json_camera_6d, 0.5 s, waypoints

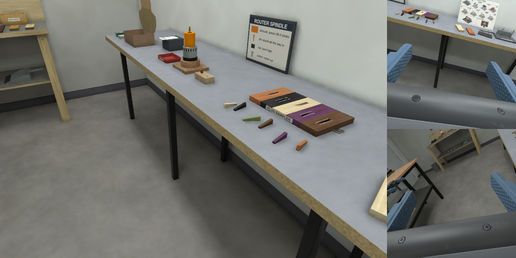R 388 155 -15, -69 -30 66, 71 -9 70, 110. L -334 191 110, 82 -24 52, 57 43 -70, 110. Base. Camera 1245, -1 -86 -51
{"right": {"position": [0.388, 0.155, -0.015], "rotation": [0.151, -0.949, -0.276, 0.712, -0.089, 0.696], "gripper": 0.110}, "left": {"position": [-0.334, 0.191, 0.110], "rotation": [0.061, -0.871, -0.487, 0.572, 0.430, -0.698], "gripper": 0.110}, "base": [0.000, 0.000, 0.000]}

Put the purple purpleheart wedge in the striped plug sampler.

{"right": {"position": [0.387, 0.154, -0.014], "rotation": [0.150, -0.949, -0.276, 0.713, -0.090, 0.696], "gripper": 0.110}, "left": {"position": [-0.334, 0.191, 0.112], "rotation": [0.060, -0.872, -0.487, 0.571, 0.430, -0.699], "gripper": 0.110}, "base": [0.058, 0.031, -0.202]}
